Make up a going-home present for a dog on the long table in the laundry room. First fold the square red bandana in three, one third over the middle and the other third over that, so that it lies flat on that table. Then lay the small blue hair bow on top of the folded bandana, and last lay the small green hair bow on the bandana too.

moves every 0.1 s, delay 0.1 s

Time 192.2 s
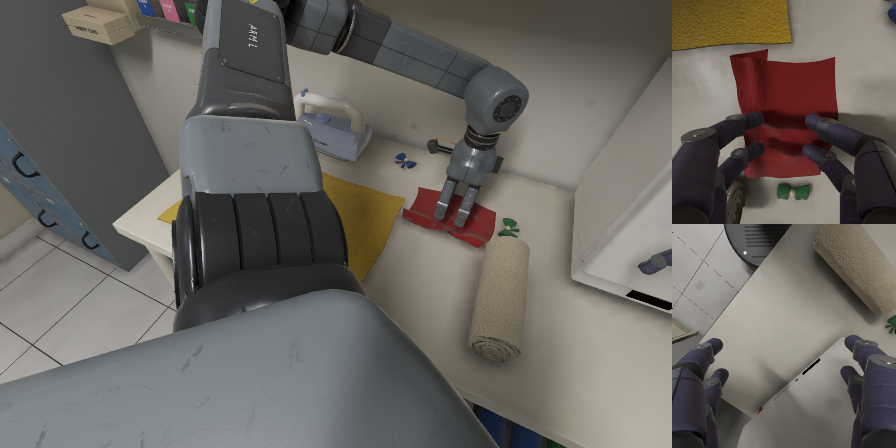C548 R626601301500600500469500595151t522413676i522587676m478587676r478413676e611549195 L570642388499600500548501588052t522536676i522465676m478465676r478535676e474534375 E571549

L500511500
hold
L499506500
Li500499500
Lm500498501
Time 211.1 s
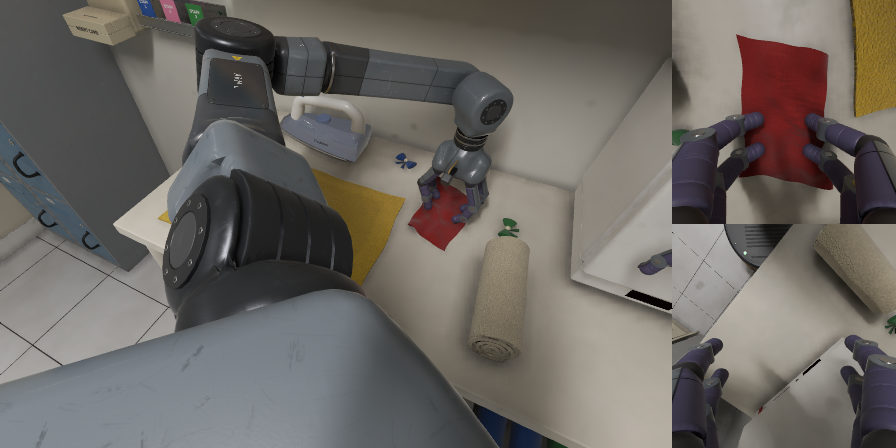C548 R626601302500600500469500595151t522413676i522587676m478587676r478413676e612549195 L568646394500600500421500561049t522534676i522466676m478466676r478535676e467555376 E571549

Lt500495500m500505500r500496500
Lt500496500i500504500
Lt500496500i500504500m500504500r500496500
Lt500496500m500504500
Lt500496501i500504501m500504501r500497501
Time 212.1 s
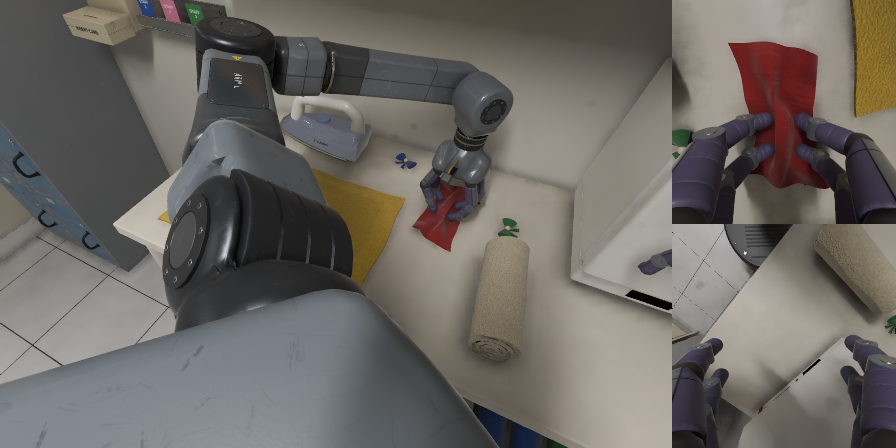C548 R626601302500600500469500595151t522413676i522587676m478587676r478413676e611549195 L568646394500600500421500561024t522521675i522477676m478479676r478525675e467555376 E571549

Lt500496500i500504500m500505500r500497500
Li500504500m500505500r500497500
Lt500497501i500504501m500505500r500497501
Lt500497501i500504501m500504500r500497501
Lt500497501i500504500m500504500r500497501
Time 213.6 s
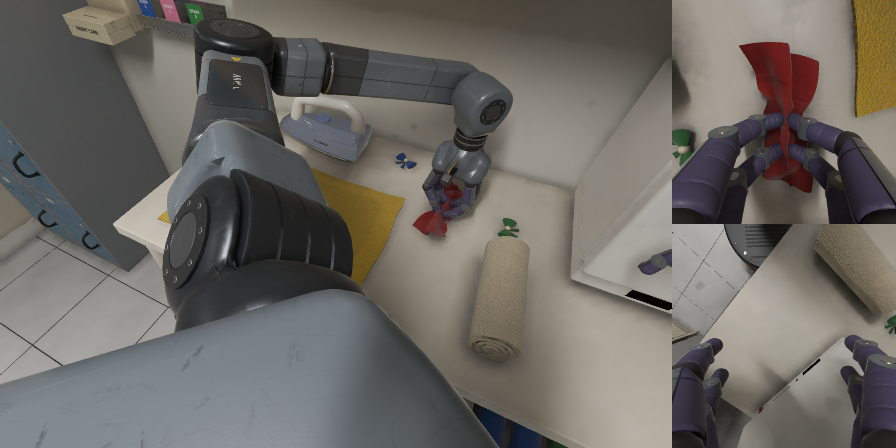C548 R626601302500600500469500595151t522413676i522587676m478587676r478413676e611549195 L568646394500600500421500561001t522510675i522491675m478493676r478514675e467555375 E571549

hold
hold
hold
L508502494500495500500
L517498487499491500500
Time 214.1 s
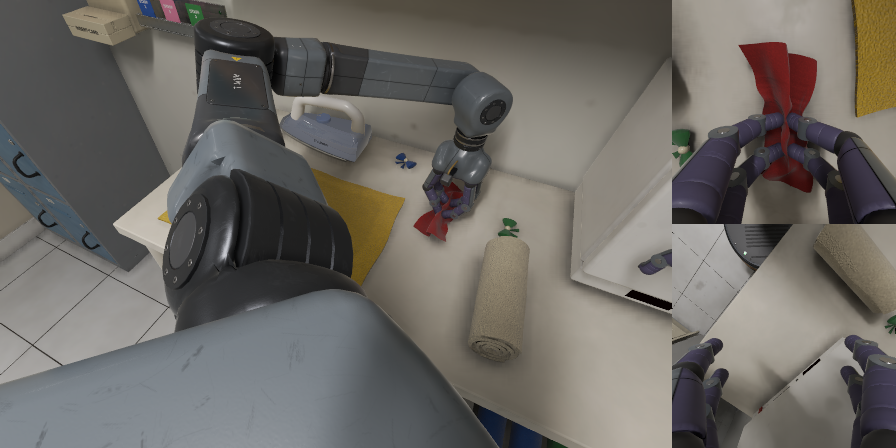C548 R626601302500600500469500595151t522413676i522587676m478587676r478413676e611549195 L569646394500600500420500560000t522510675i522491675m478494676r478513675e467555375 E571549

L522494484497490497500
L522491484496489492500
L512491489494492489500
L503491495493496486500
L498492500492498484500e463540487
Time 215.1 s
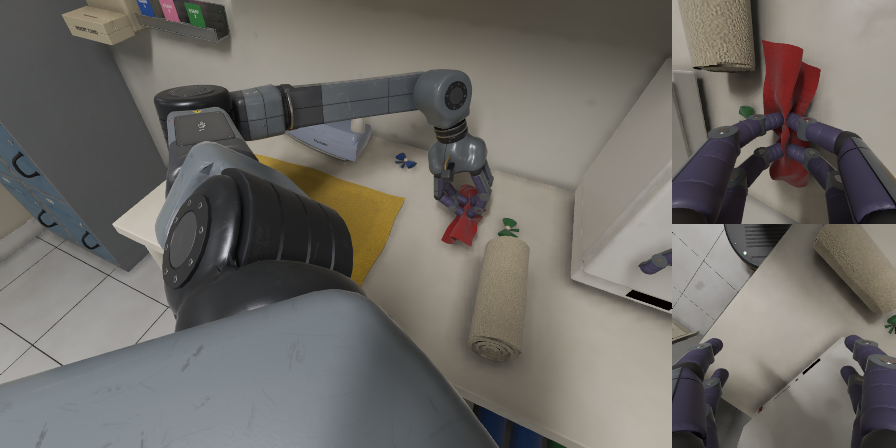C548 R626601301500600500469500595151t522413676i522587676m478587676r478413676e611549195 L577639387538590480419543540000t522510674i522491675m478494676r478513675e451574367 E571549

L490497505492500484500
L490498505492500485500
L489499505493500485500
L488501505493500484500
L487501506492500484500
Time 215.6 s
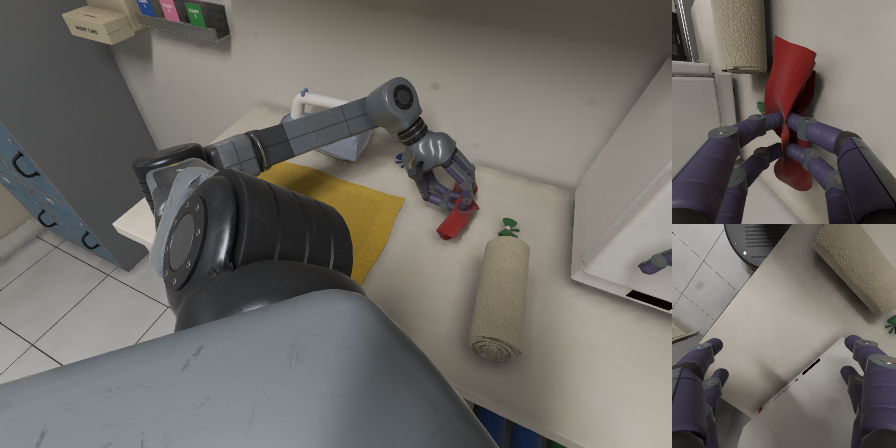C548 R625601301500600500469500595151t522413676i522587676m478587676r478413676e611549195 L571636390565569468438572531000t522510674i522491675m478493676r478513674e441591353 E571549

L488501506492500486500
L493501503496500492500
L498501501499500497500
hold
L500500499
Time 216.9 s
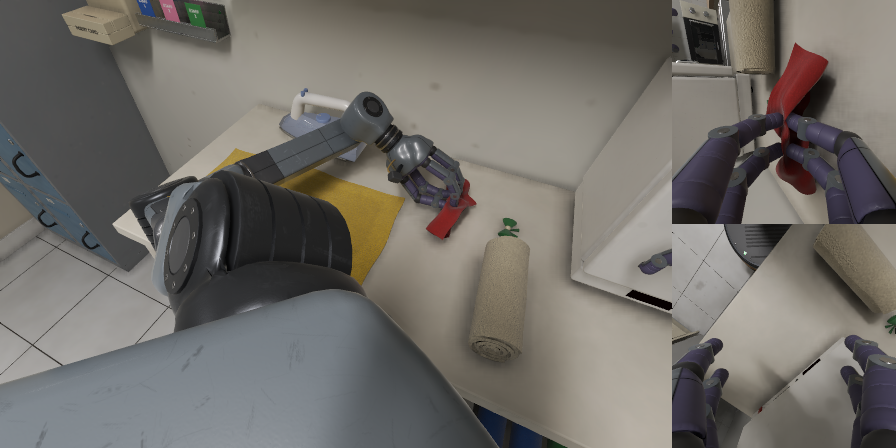C548 R626601301500600500469500595151t522413676i522587676m478587676r478413676e611549195 L568636392575554462452584524000t522509674i522491675m478493676r478512674e439601345 E571549

L481499475500494500500
L480499473500494500500
L480500472500494500500
L480501473499494500500
L477501477499494500500e482504458
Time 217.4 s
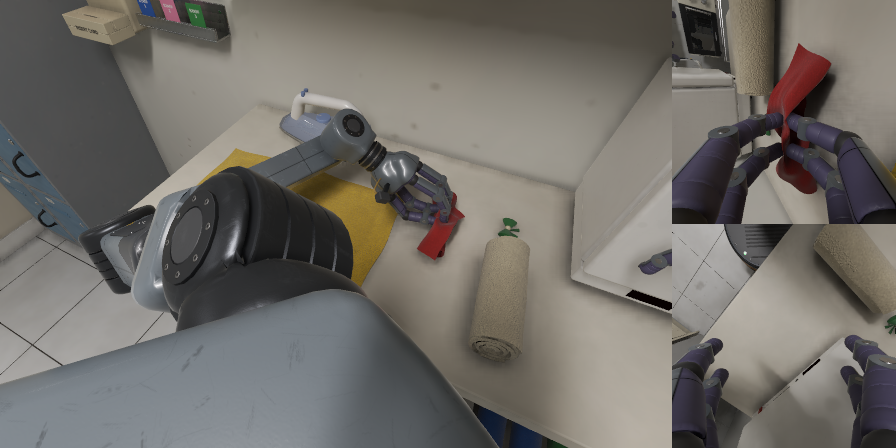C548 R626601301500600500469500595151t522413676i522587676m478587676r478413676e611549195 L559636380578554470449584520000t522509674i522491675m478493676r478512674e426602328 E571549

L473502482500494499500e490513452
L470503489500495499500e499519452
L469503496499497500500e501514461
L470503502499499500500e498503476
L472503506e501504484
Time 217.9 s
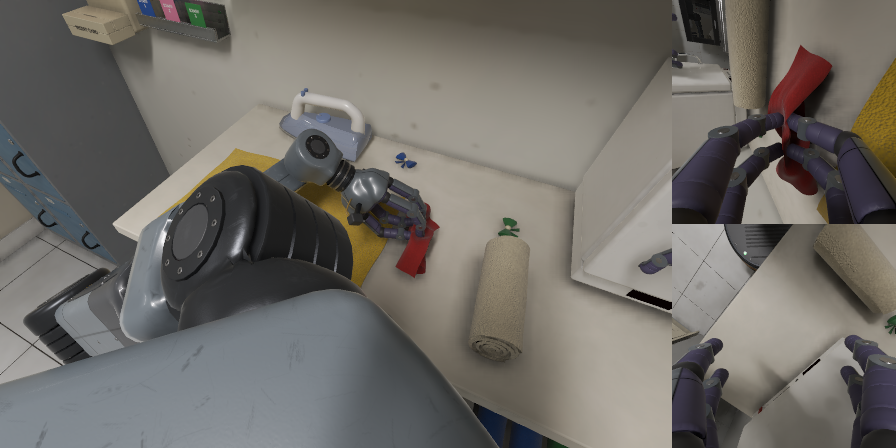C548 R626600301500600500469500595151t522413676i522587676m478587676r478413676e611548195 L544637371582554480448584513000t522509674i522491675m478493676r478512674e421607303 E571549

L476502508e506510488
L481501507e504507493
L490501503500500501500
hold
L500500500
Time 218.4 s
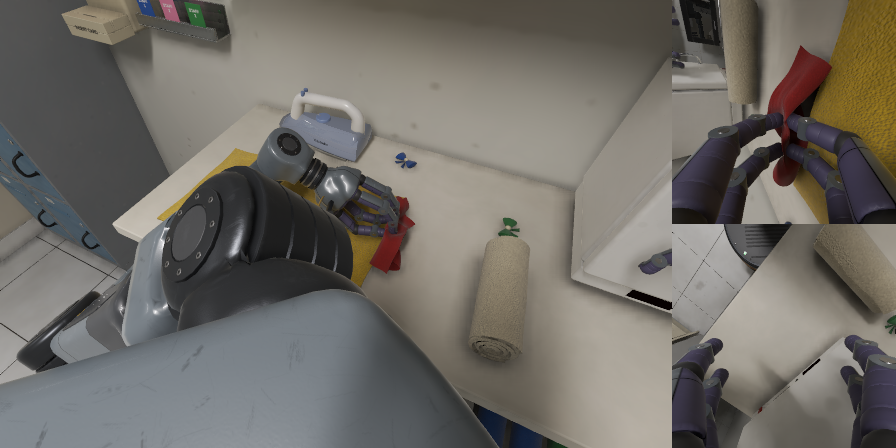C548 R626601301500600500469500595151t522413676i522587676m478587676r478413676e611549195 L531638374582554480448584513000t522509674i522491675m478493676r478512674e421610297 E571549

hold
hold
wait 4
L493502502501500502500
L486504503501500505500
L487504503502500510500e497496503
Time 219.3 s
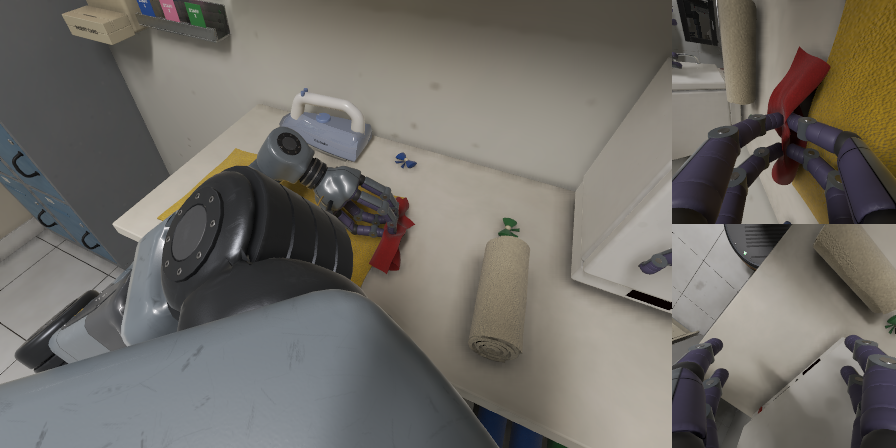C548 R626601301500600500469500595151t522413676i522587676m478587676r478413676e611548195 L529639374581555480446583513000t522509674i522491675m478493676r478512674e421609297 E571549

L492503502503500513500e502501505
L496502501504500514500e503502508
L497502501503500514500e503502509
L498502501502500509500
L499500501
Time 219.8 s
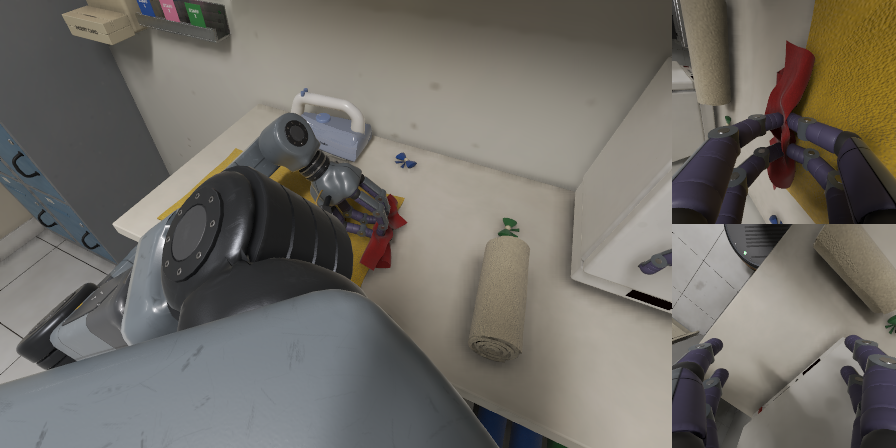C548 R625601301500600500469500595151t522413676i522587676m478587676r478413676e611549195 L524642375566573484429568517000t522510674i522491675m478493676r478512674e421609300 E571549

hold
hold
hold
L505500510
L509500521
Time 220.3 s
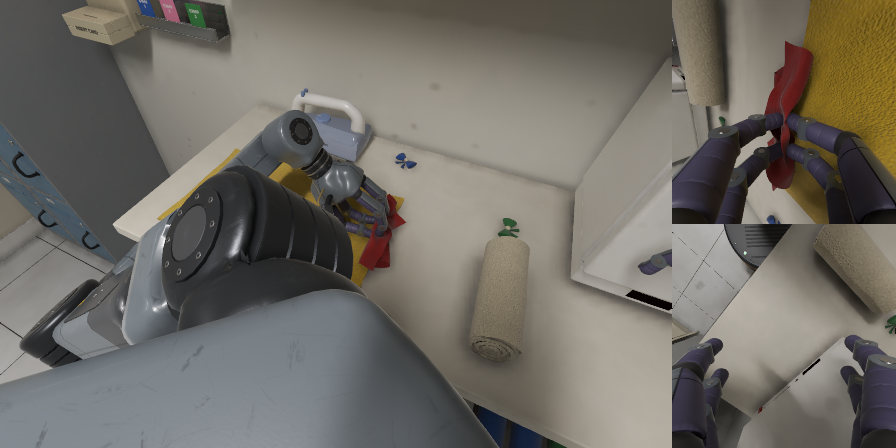C548 R626601301500600500469500595151t522413676i522587676m478587676r478413676e611549195 L524642376564575485427566518000t522510674i522491675m478493676r478512674e421608301 E571549

L511500527
L512501528
L515501526500500501500
L518500522501501501500
L523500518501502502500e514501529
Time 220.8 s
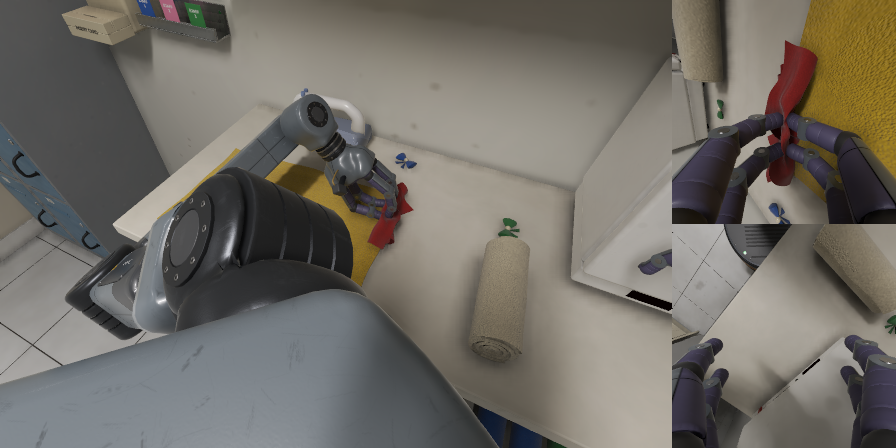C548 R626601301500600500469500595151t522413676i522587676m478587676r478413676e611549194 L531642389564575484427566518000t522510674i522491675m478493676r478512674e426609316 E571549

L527501513501503504500
L529502507502504505500
L530502502503504505500
L530501496503504507500
L528500491503504509500
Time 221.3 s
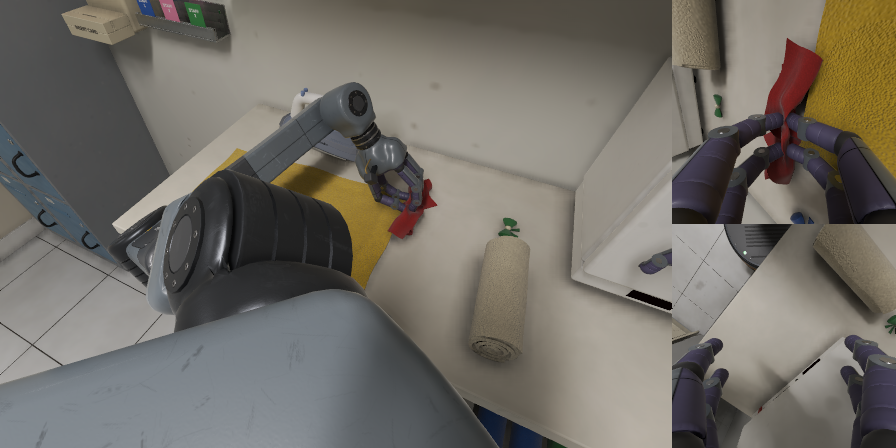C548 R626601301500600500469500595151t522413676i522587676m478587676r478413676e611548194 L547643395556581481423559526000t522510674i522491675m478493676r478513674e434607333 E571549

L525500490503504508500
L520501492503503507500
L511501495
hold
hold
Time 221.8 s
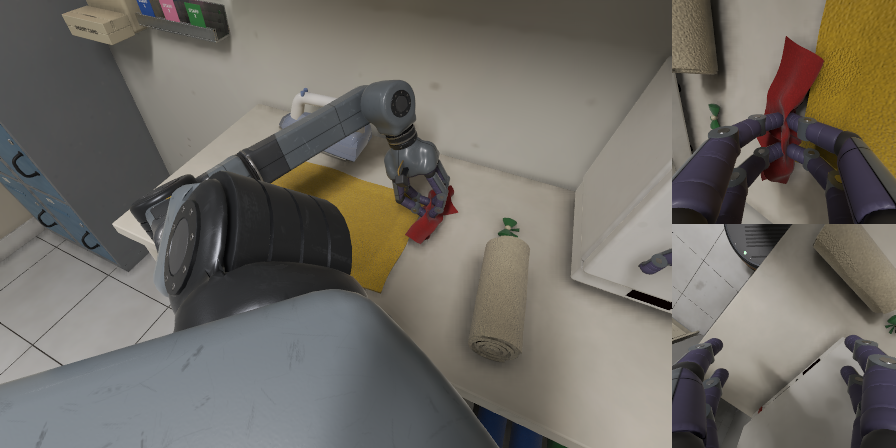C548 R626601301500600500469500595151t522413676i522587676m478587676r478413676e611548195 L557644391544588483418548532000t522510674i522491675m478493676r478513674e440601345 E571549

hold
L500500500500501500500
hold
L494500500499500499500
L486500500499500498500
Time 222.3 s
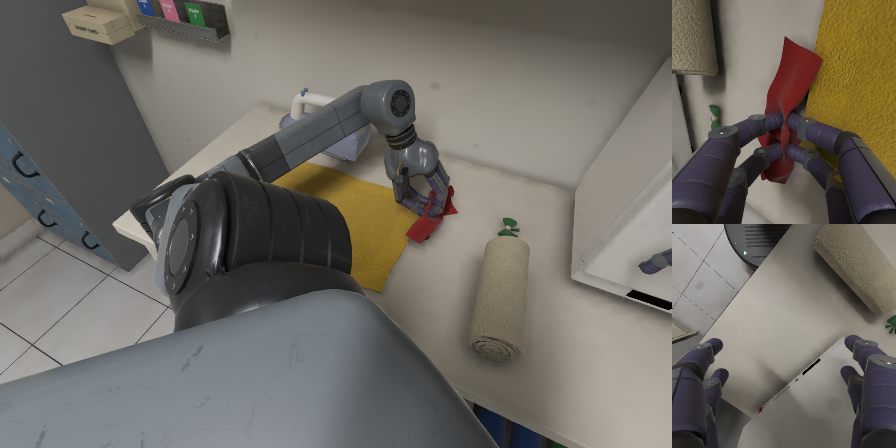C548 R626601301500600500469500595151t522413676i522587676m478587676r478413676e611549195 L556643391545588482419548533000t522510674i522491675m478493676r478513674e440601345 E571549

L481500499499500497500
L480500499498500497500
L483499501497500494500
L486498502497500491500
L488497502496500488500
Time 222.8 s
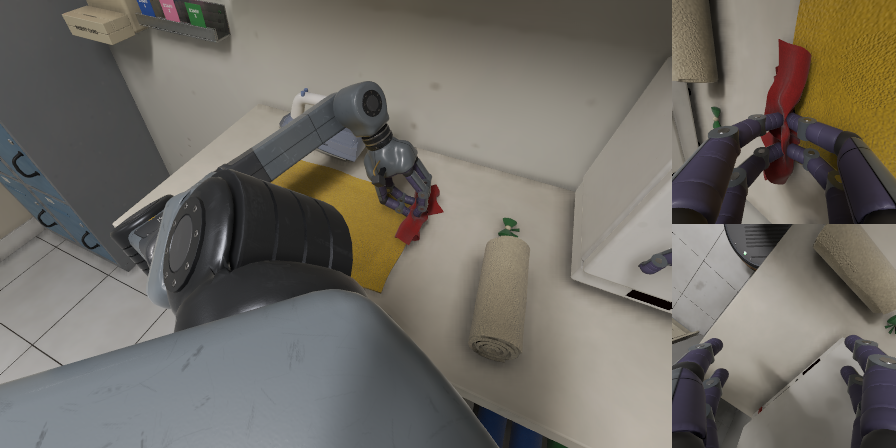C548 R626601301500600500469500595151t522413676i522587676m478587676r478413676e611549195 L548643391551584480422555531000t522510674i522491675m478493676r478513674e435604337 E571549

L491495501494500486500
L492495501494500486500
L493495502495500487500
L496497501497500491500
hold
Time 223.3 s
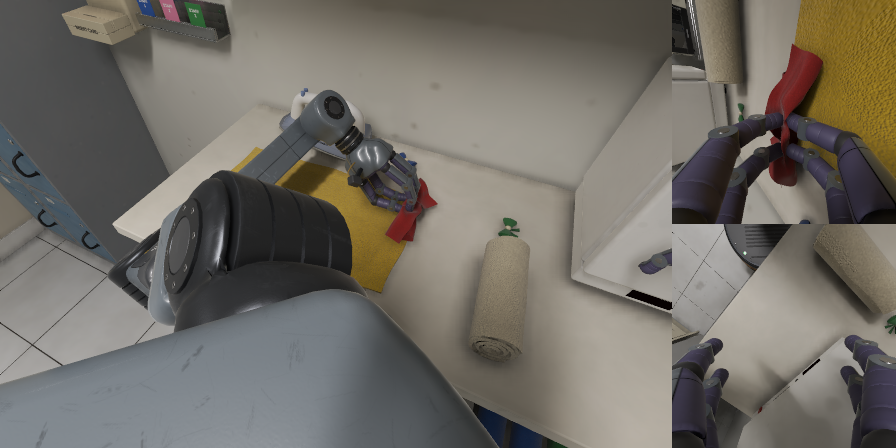C548 R626601301500600500469500595151t522413676i522587676m478587676r478413676e611549195 L543640392571565472440576524000t522509674i522491675m478493676r478512674e434612326 E571549

hold
hold
hold
L501499500497500493500
L502498499494499486500
L503499498493499483500
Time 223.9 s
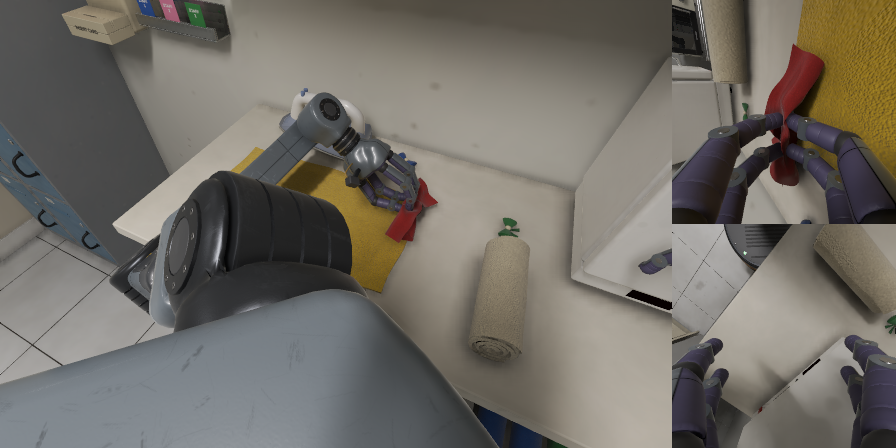C548 R626601301500600500469500595151t522413676i522587676m478587676r478413676e611549195 L543639392572563472442578524000t522509674i522491675m478493676r478512674e436614324 E571549

L506499497494499484500
L515499494497498491500e514514489
L523500491
L527500490500499500500
L526501490500498500500
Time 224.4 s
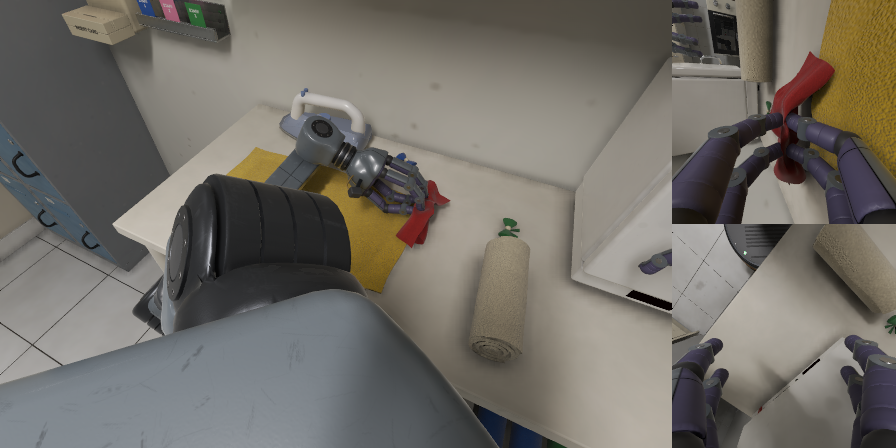C548 R626601301500600500469500595151t522413676i522587676m478587676r478413676e611549195 L550638389586541469462591514000t522509674i522491675m478493676r478512674e442622318 E571549

L525500490
L523500491500499501500
L517501493502499507500
L509502497505499513500
L504502498506500516500
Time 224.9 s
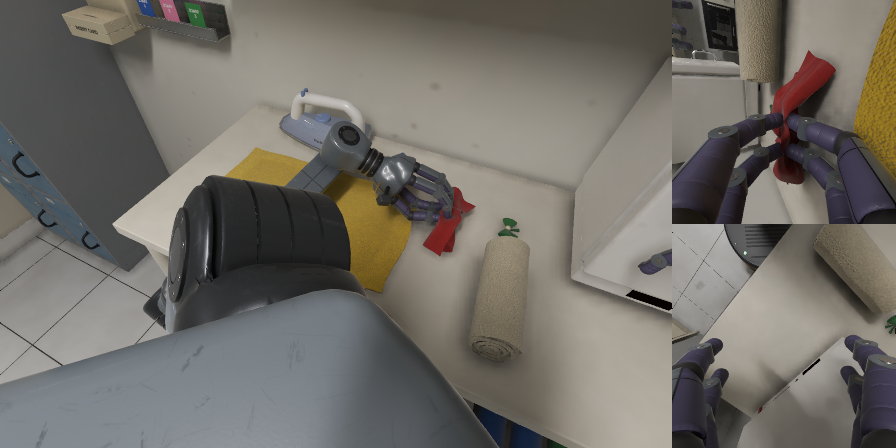C548 R626601301500600500469500595151t522413676i522587676m478587676r478413676e611549195 L563639385584545471457589514000t522509674i522491675m478493676r478512674e444623319 E571549

L502503499505500515500
L501502499503500509500
L500500500501500503500
hold
hold
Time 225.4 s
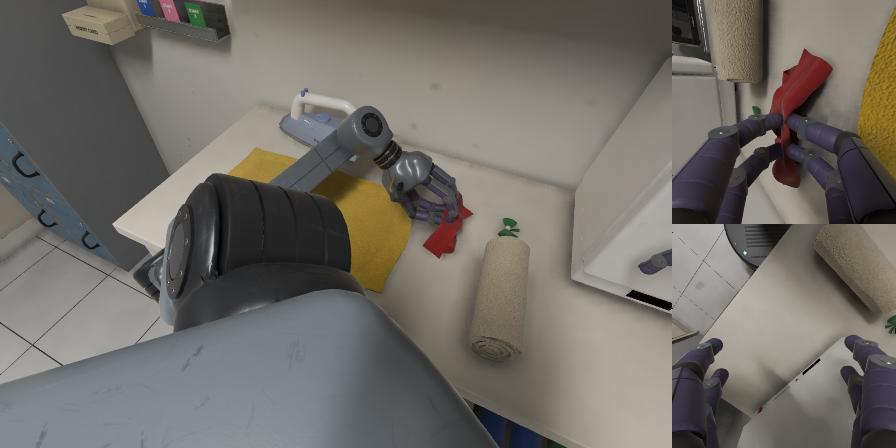C548 R626601301500600500469500595151t522413676i522587676m478587676r478413676e611549195 L564641384573564475440577521000t522509674i522491675m478493676r478512674e441616327 E571549

L498500501503500507500e499494509
L495501502505500515500
L494502503505500518500
L495502503505500516500
L497501502504500510500
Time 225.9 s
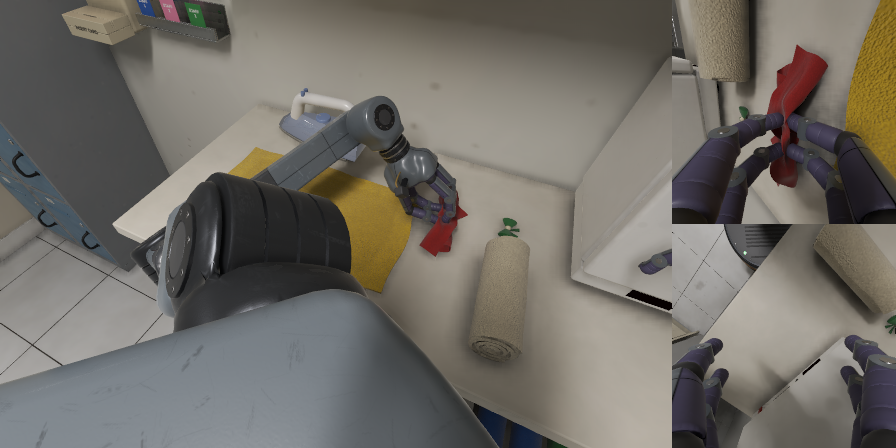C548 R626601301500600500469500595151t522413676i522587676m478587676r478413676e611549195 L562642385560577479427564525000t522510674i522491675m478493676r478512674e440611335 E571549

hold
hold
hold
hold
L501499500501500504500t500481490i500530483r500470484
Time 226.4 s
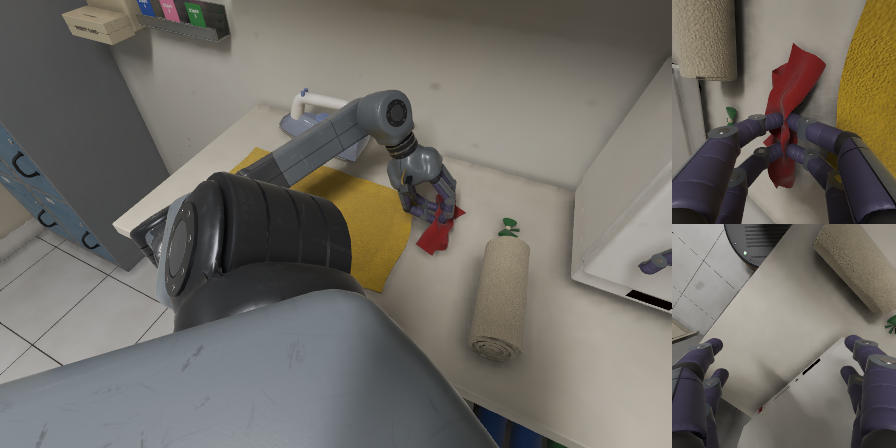C548 R626601301500600500469500595151t522413676i522587676m478587676r478413676e611549195 L561643386553583482422556527000t522510674i522491675m478493676r478512674e440607339 E571549

L501499500502500508500t500488494i500520489m500522487r500479490
L501500499503500509500t500503499i500501497m500500496r500497498
L500500499503500509500t500513501i500487500m500485499r500509501
L500499500503500509500t500514502i500484502m500483501r500513502
L501499500503500509500t500511502m500484502r500513503
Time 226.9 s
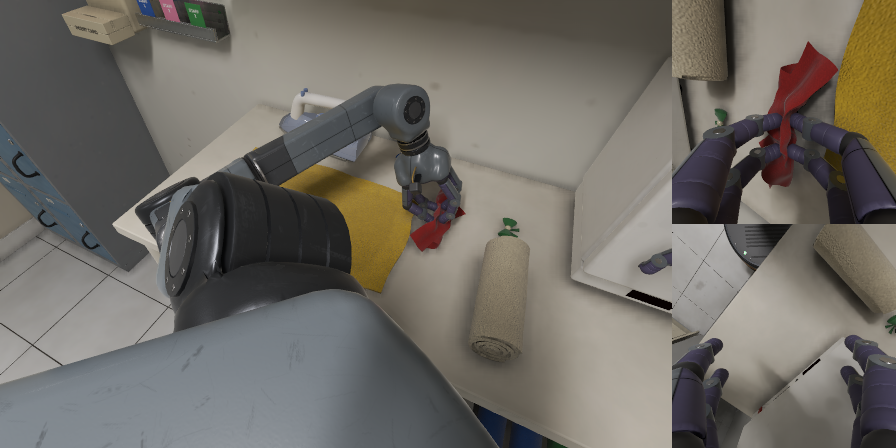C548 R626601301500600500469500595151t522413676i522587676m478587676r478413676e611549195 L561643386542589486415545529007t522515674i522489673m478490674r478513674e441602345 E571549

L501500500503500509500t500503501i500494501m500493501r500506501
L501500499503500509500i500499500m500499500r500501500
L500499499502500506500t500499500
L500499500
hold
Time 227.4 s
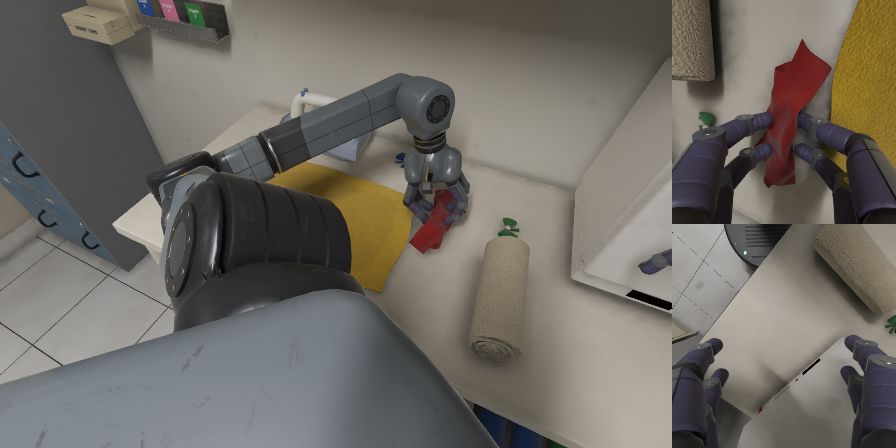C548 R625601301500600500469500595151t522413676i522587676m478587676r478413676e611549195 L560643386528596491409529531029t522524676i522476676m478476676r478524676e444595353 E571549

hold
hold
hold
L495494502501500503500
L491487505502500506500
L495480506503501509500
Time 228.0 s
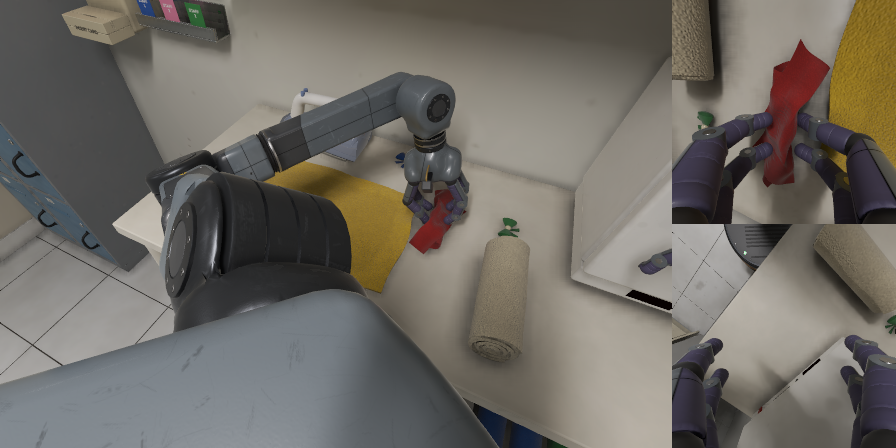C548 R626601301500600500469500595151t522413676i522587676m478587676r478413676e611549195 L560643386527596491409529531029t522524676i522476676m478476676r478524676e445594354 E571549

L501477506504502512500
L507477507504503512500
L511480507504503511500
L511483507503502509500
L508487506502502507500
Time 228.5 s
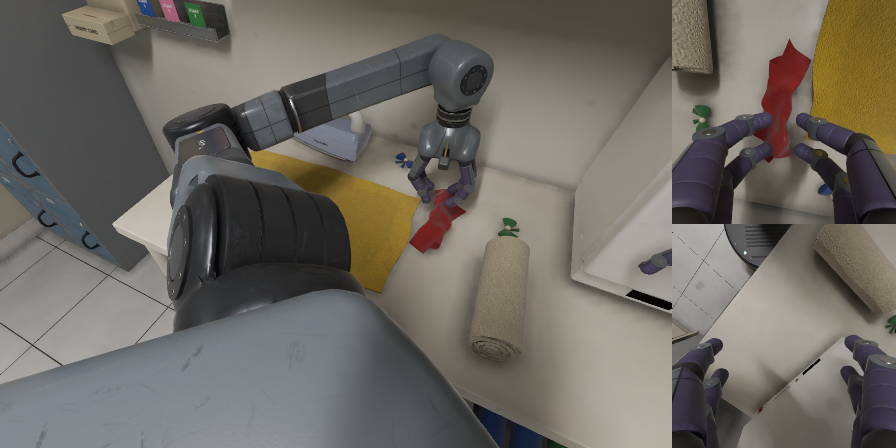C548 R626601301500600500469500595151t522413676i522587676m478587676r478413676e611549195 L560632390508600497407509535029t522524676i522476676m478476676r478524676e454579366 E571549

L504493503
L501497500501500500500
hold
hold
L496504488500501500500t500495500i500504500m500504500r500496500
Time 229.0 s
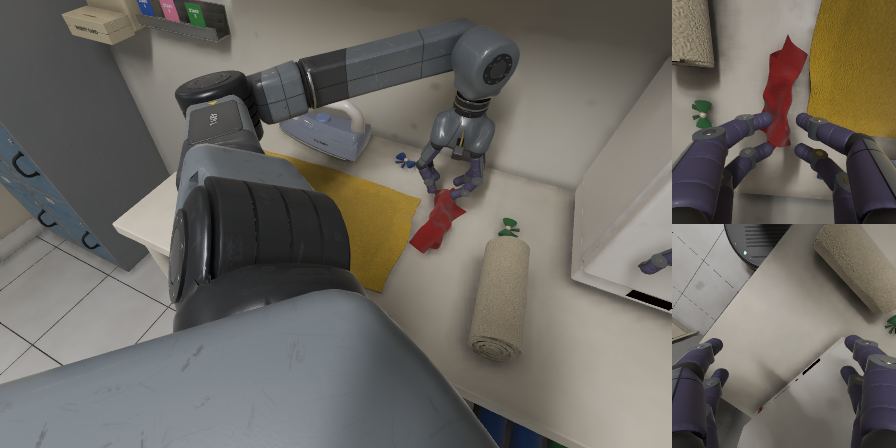C548 R626601301500600500469500595151t522413676i522587676m478587676r478413676e611549195 L562627392500600500407500537029t522524676i522476676m478476676r478524676e459571371 E571549

L491508475500502500500t500488500i500512500m500512500r500488500
L488510470500503500500t500494500i500505500m500505500r500495500
L487511469500503500500t500493498i500510497m500510497r500490497
L489517474500502500500t500497500i500503500m500504500r500496500
L493523481t500494498i500508497m500508497r500492497
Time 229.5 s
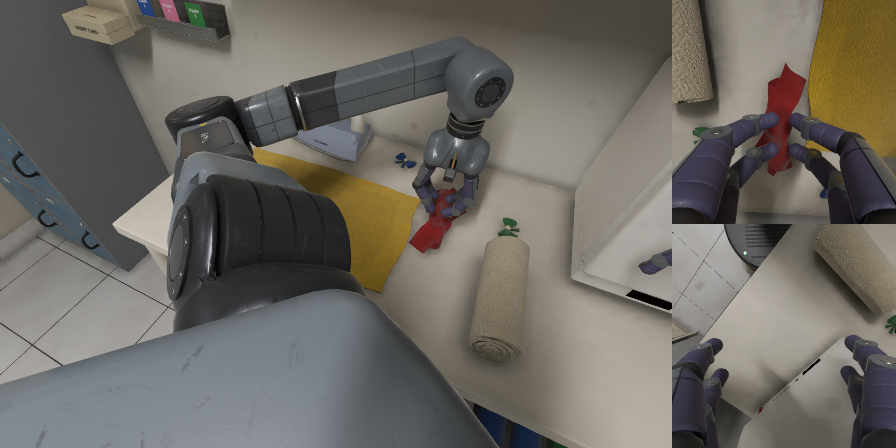C548 R626601301500600500469500595151t522413676i522587676m478587676r478413676e611549195 L557631380500600500409500541010t522514676i522485675m478485675r478515675e453580366 E571549

L496525490499501501500t500487494i500517492m500517492r500483492
L499524497t500499500i500501500m500501500r500499500
L500520499t500495498i500507497m500508497r500492497
L500515499t500504502i500496503m500496503r500504503
L499507500t500499500i500501500m500501500r500499500
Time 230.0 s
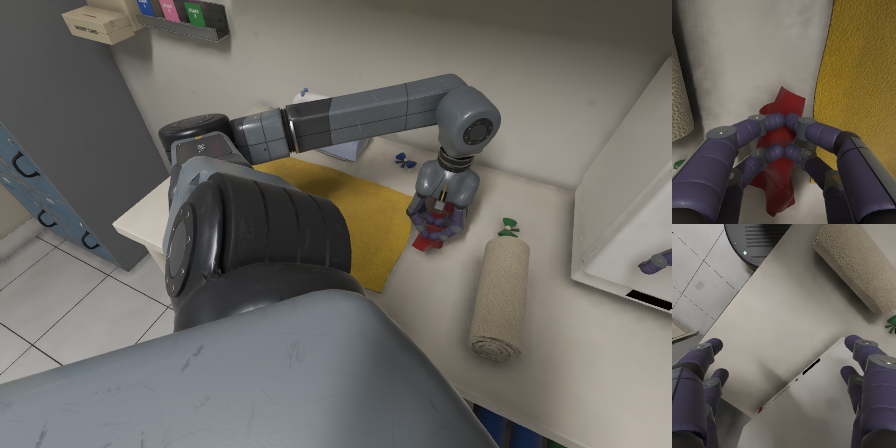C548 R625601301500600500469500595151t522413676i522587676m478587676r478413676e611549195 L555644375499600500409500542000t522508674i522492673m478492673r478508673e450584363 E571549

L499502500t500496499i500505499m500506498r500494498
hold
Lt500497499i500504499m500505499r500495499
L500501500t500499500i500502500m500502500r500498500
Lr500497499
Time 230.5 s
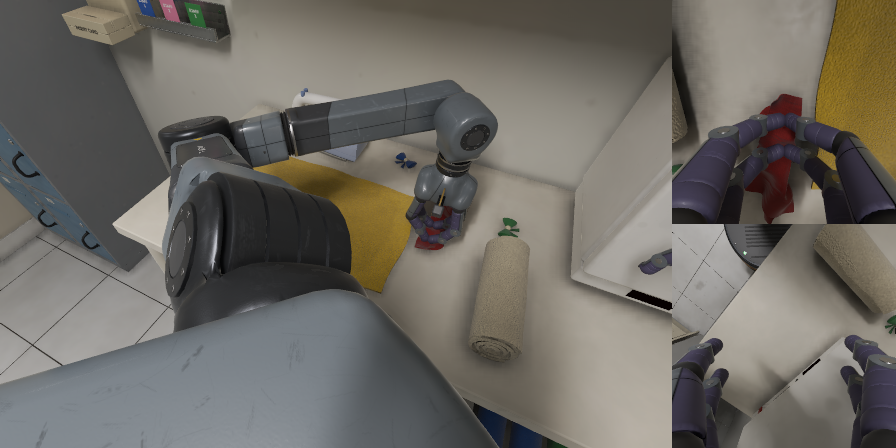C548 R626601301500600500469500595151t522413676i522587676m478587676r478413676e611549195 L555646375500600500409500542000t522507674i522493674m478493674r478508674e450584363 E571549

Li500501500m500501500r500498500
Lt500499500r500499500
L500499500t500500501i500499500m500499500r500501500
L500490500e500496502
L501480501i500499501m500499501e501494503
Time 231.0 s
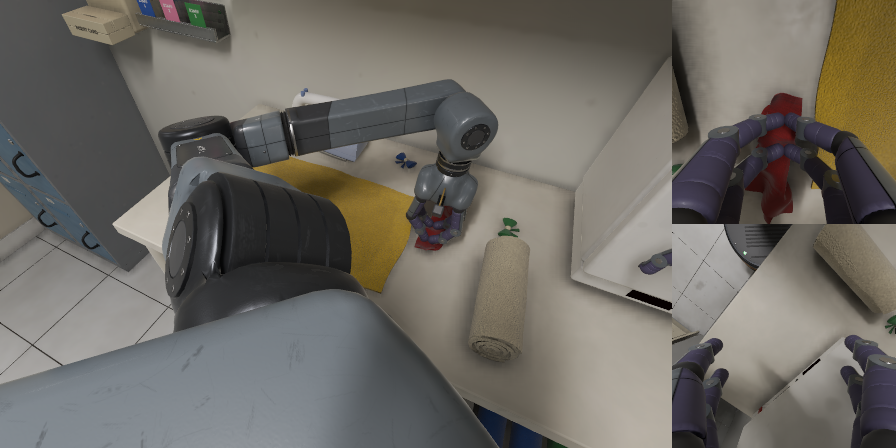C548 R626601301500600500469500595151t522413676i522587676m478587676r478413676e611549195 L555645375500600500409500542000t522509676i522491675m478491675r478509675e450584363 E571549

L503473506t500503500i500498501m500497501r500502501e504493505
L506472512e508491508
L511480522e513485512
L515491530e515480514
L515497530e514479513
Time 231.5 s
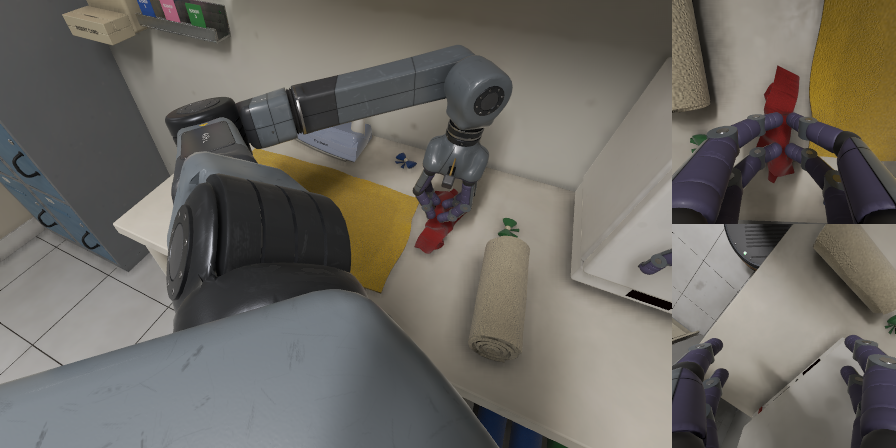C548 R626601301500600500469500595151t522413676i522587676m478587676r478413676e611549195 L558633381500600500409500542003t522511676i522489676m478489676r478511676e454579367 E571549

L513498526e513480511
L510497521e510483508
L508497515e508485506
L504499508e504492503
Le500500500
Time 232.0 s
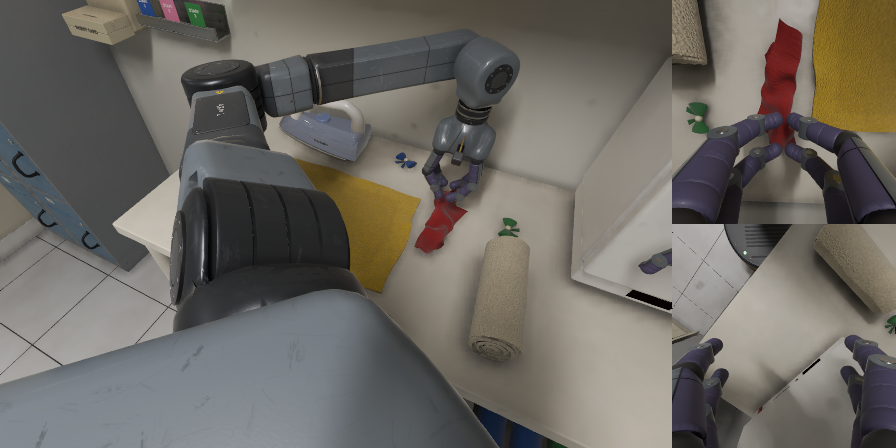C548 R626600301500600500469500595151t522413676i522587676m478587676r478413676e611549195 L565632394499600499409500542003t522512676i522489676m478488676r478511676e461568372 E571549

hold
L500500500
hold
L500502499
L500511499
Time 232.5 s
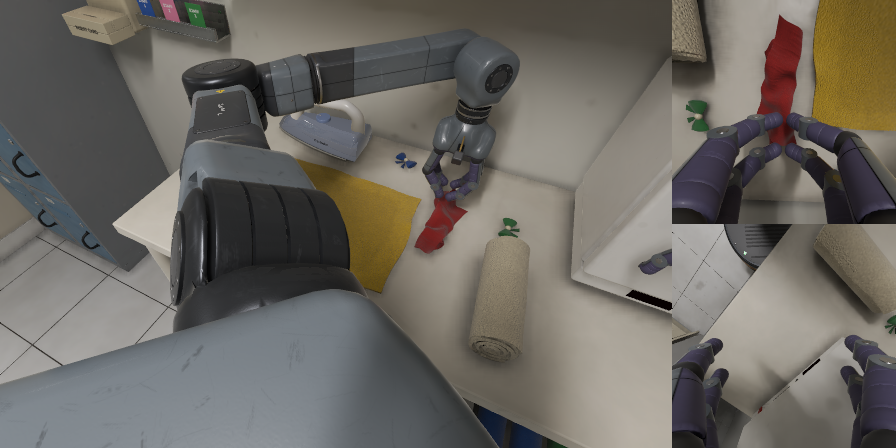C548 R626601301500600500469500595151t522413676i522587676m478587676r478413676e611549195 L565632395500600500409500542003t522512676i522489676m478488676r478511676e462567372 E571549

L500521500
L500525500
L500524500
L500519501
L500514501e501497501
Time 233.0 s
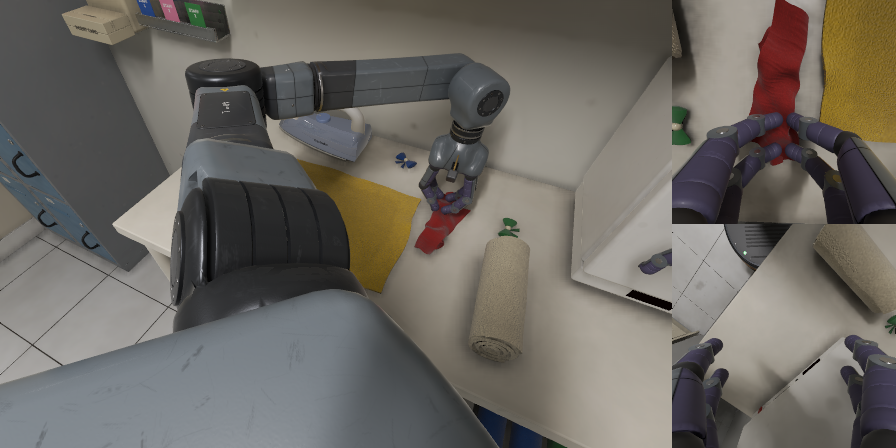C548 R626601301500600500469500595151t522413676i522587676m478587676r478413676e611549194 L565644395499600500409500542003t522512676i522489676m478488676r478511676e462567373 E571549

L500508500r500501500e499498500
Lm500499501e498502499
Li500498501
L499504500500500500500
Lm500498501
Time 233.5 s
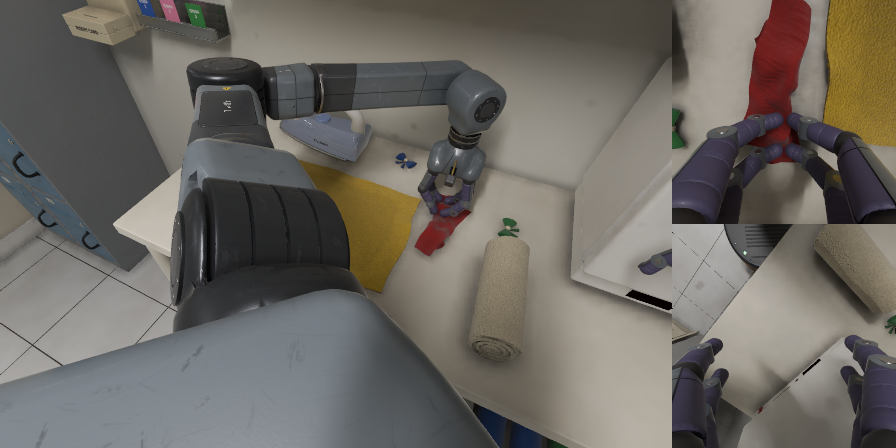C548 R626601301500600500469500595151t522413676i522587676m478587676r478413676e611549195 L565646395500600500409500542003t522512676i522490675m478490675r478511676e462567373 E571549

hold
L499502500t500504500i500493502m500493502r500506501
L499493500t500514499i500482501m500482501r500516500
L500481499t500514500i500480501m500480501r500514500
L500470498t500508500i500488500r500508500
L499465496500502500500t500501500i500499499m500498499
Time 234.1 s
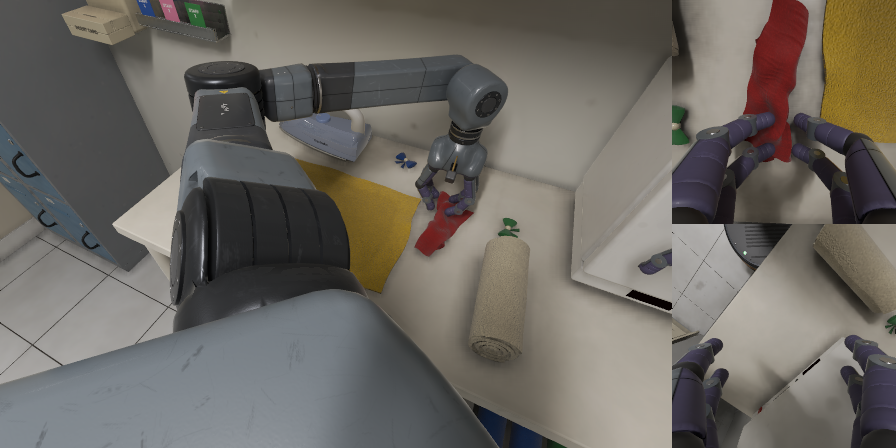C548 R626601301500600500469500595151t522413676i522587676m478587676r478413676e611549194 L565642395500600500409500542029t522523676i522475676m478476676r478523676e461568372 E571549

L499467493500503500500t500499500m500504499
L499472493500504501500i500503500r500499500
L499477494500504501500i500502500m500503500
L500482495500503500500
L500491496
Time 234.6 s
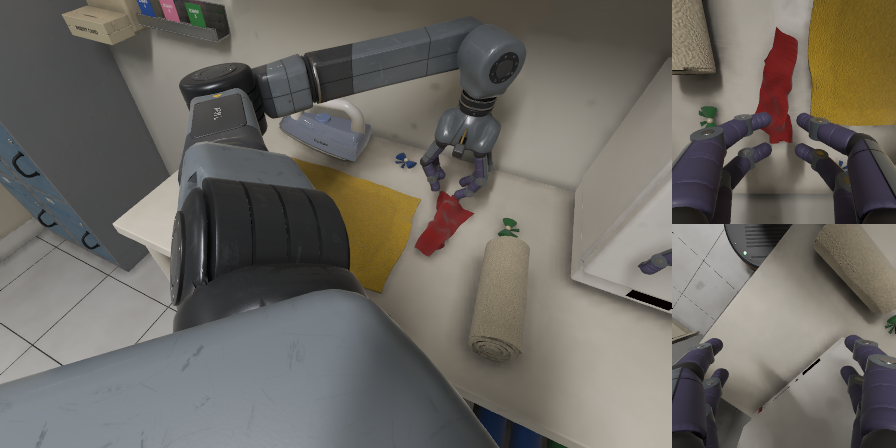C548 R626601301500600500469500595151t522413676i522587676m478587676r478413676e611549195 L565625392500600500412500547031t522524676i522475676m478475676r478525676e461569372 E571549

L500497498
hold
hold
L501510495500505500500t500497500i500503500m500503500r500497500
L502521489500510500500t500495499i500507498m500507498r500493498
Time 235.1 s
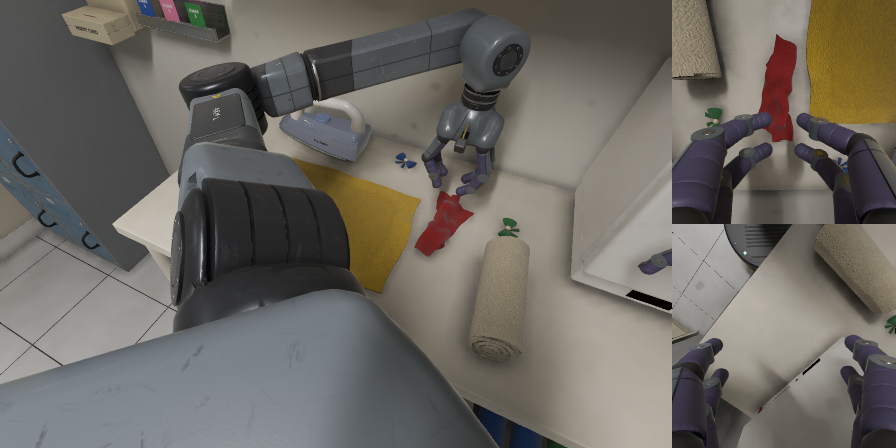C548 R626601301500600500469500595151t522413676i522587676m478587676r478413676e611549195 L565623391500600500412500548030t522524676i522475676m478476676r478524676e461569372 E571549

L502527485500513500500t500498500i500503500m500502500r500498500
L502528485500514500500t500495499i500507498m500507498r500493498e499498500
L502527489500510500500t500501501i500499501m500498501r500502501
L502525493500506500500m500498501r500502501
L501522496
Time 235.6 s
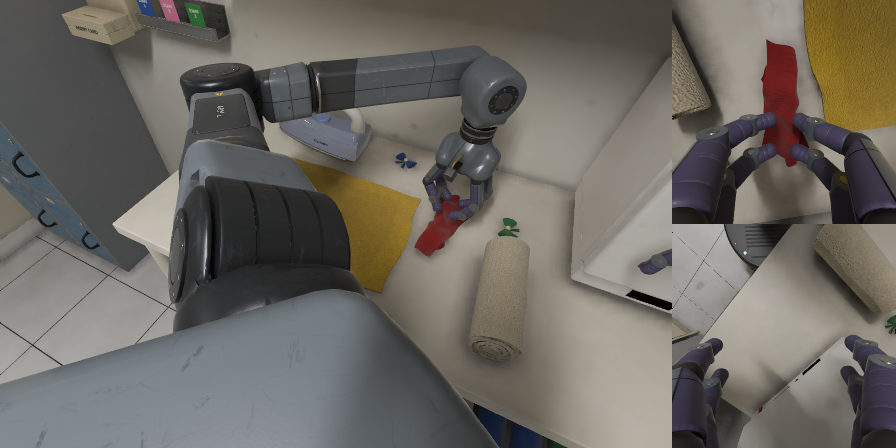C548 R626601301500600500469500595151t522413676i522587676m478587676r478413676e611549195 L566637384500600500425500566018t522519675i522482675m478482674r478518675e461568372 E571549

L500519499t500501500
L500515500
L500511500
L500507499
Lr500502501
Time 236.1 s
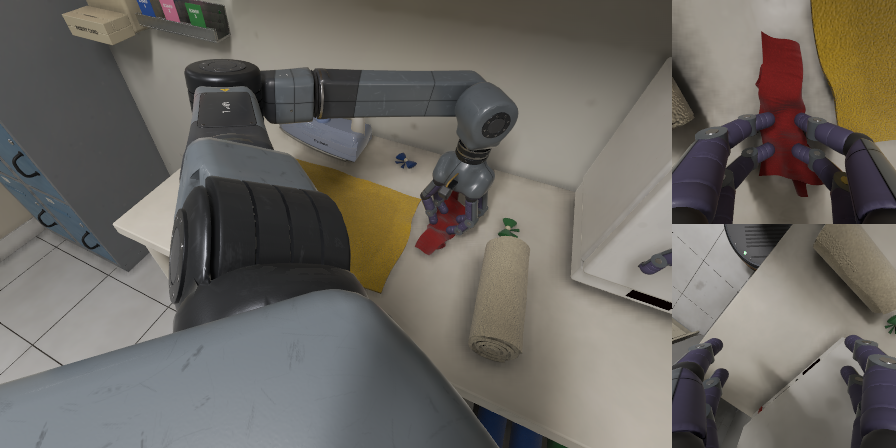C548 R626601301500600500469500595151t522413676i522587676m478587676r478413676e611549195 L566646384500600501426500567023t522522676i522479676m478479676r478520675e462567373 E571549

Lr500503501
L499505500r500503502
Li500498501
hold
Lt500496500i500503501m500503500r500499502
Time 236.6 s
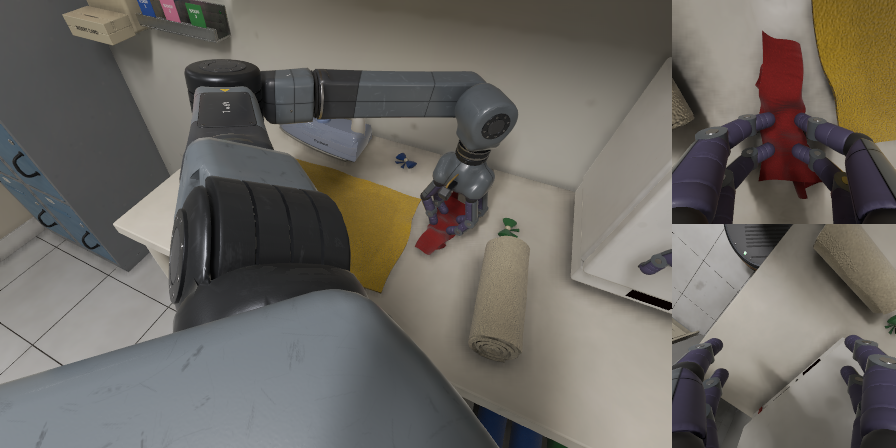C548 R626601301500600500469500595151t522413676i522587676m478587676r478413676e611549195 L566646384500600501426499567023t522522676i522479676m478479676r478520675e462567373 E571549

Lt500495500i500504500m500504500r500497501
Lt500495500i500505500m500504500r500497501
Lt500495500i500505500m500504500r500497501
Lt500495500i500505500m500504500r500497501
Lt500495500i500505500m500505500r500497501
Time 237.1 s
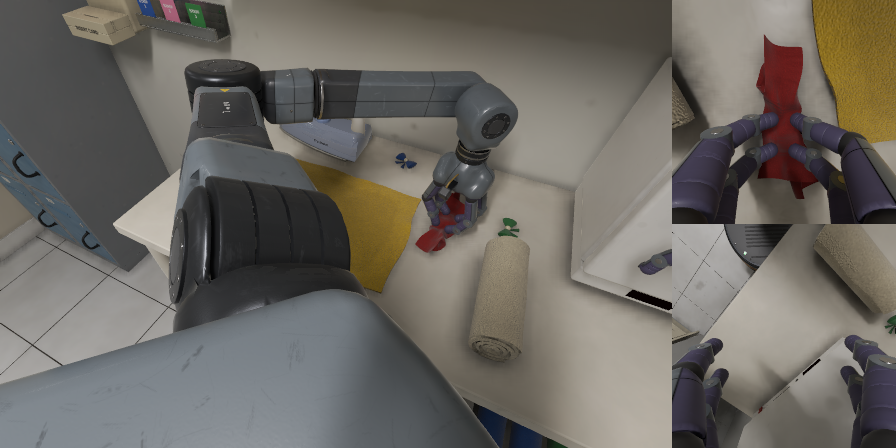C548 R626601301500600500469500595151t522413676i522587676m478587676r478413676e611549195 L566646384500600501426500567013t522516676i522484676m478483676r478516675e462567373 E571549

Lt500494500i500505500m500505500r500497501
Lt500494500i500505500m500505500r500497501
Lt500499500i500506500m500505500r500497501
Lt500500499i500501500m500505500r500496501
Li500500499m500506499r500496500
